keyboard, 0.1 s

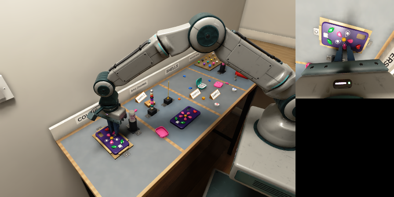R -157 568 537, 0 100 0, -89 0 46, 13. Base. Camera 611, -2 61 79, 100 4 0

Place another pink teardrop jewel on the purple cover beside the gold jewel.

> f3 e1 x2
